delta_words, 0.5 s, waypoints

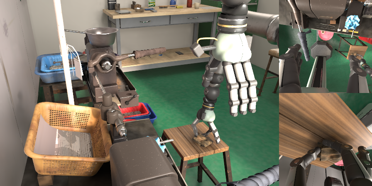R 307 766 1093, -20 95 -23, 85 5 -53, 98, tips 0 -23 145, 23 2 143, 0 92 137, -23 93 137. L 193 261 543, 0 100 0, -31 0 95, 126, tips 0 76 145, 23 -74 147, 0 -74 147, -23 -74 147. Camera 1342, -1 43 90, 100 2 0

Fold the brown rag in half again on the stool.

R left 1 down 3 near 1 tipaway 0 open 4t500496500i500508504m500500500r500500500 L right 0
